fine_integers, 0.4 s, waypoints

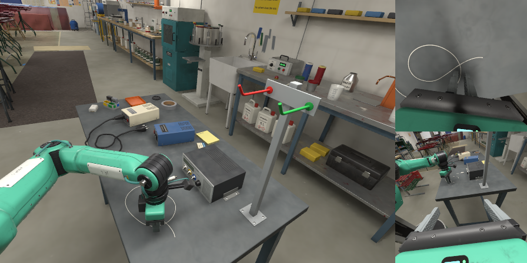R 606 -85 213, -12 90 -42, 99 14 1, 110. L 432 355 12, 0 0 -100, -32 -95 0, 15. Camera 327 -26 574, 42 75 -51, 89 -45 8
60609,-8484,21258,-13877,-16119,-9006,11000,43164,35501,1201,-30978,5169,-1,1502

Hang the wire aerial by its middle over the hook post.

60640,-8464,21231,-13872,-16119,-9014,11000,43161,35531,1103,-30914,5160,56,897
